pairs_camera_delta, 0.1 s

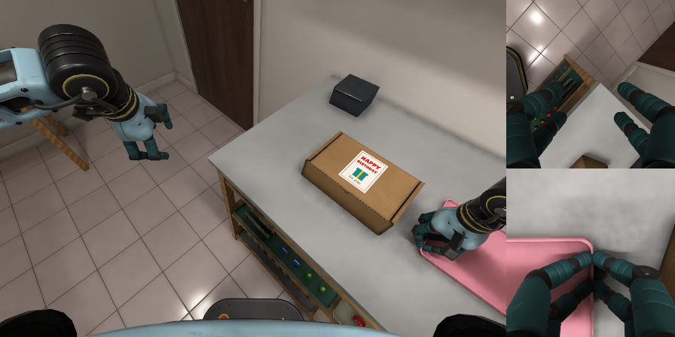R 415 170 526, 2 56 83, -71 -58 41, 0, tips 19 -5 129, 19 8 130, -19 8 130, -19 -4 131. L -206 -63 479, 1 27 96, 1 -96 26, 54, tips 19 35 131, 19 -35 131, -19 -35 131, -19 35 131. Base. Head 1 55. Camera 1346, 0 -58 -82

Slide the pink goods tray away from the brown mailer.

R: position x=+39 y=-16 z=+11 rotation rx=-0.9 ry=+0.7 rz=+0.1 thumb thumb_x=+0 thumb_y=+20 thumb_z=-13 index index_x=+0 index_y=-36 index_z=-27 middle middle_x=+0 middle_y=-35 middle_z=-26 ring ring_x=+0 ring_y=+36 ring_z=-28 | L: position x=+0 y=+0 z=+0 grip=+1 thumb thumb_x=+0 thumb_y=+0 thumb_z=+0 index index_x=+0 index_y=+0 index_z=+0 middle middle_x=+0 middle_y=+0 middle_z=+0 ring ring_x=+0 ring_y=+0 ring_z=+0 | base forward=+0 left=+0 turn_left=+0.0
